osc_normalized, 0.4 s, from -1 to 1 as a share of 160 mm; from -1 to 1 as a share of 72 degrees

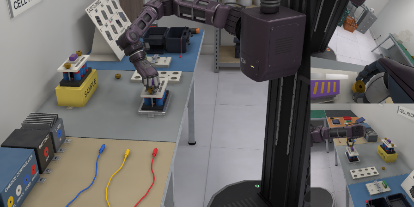R 428 -170 880, 0 0 -100, -37 93 0, 19, tips 11 21 104, 21 52 106, 5 54 105, -8 34 54, -18 33 49. Base. Camera 867 1188 1562, -28 -84 -46, -94 34 -5

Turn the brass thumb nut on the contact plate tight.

[0.002, 0.001, -0.005, -0.007, -0.004, -0.559, 0.91, 0.002, 0.023, -0.009, -0.003, -0.011, -0.004, -0.004, -0.019, -0.010, 0.000, 0.000, -0.009, 0.004, 0.000, -0.012, 0.000, 0.000, 0.000]
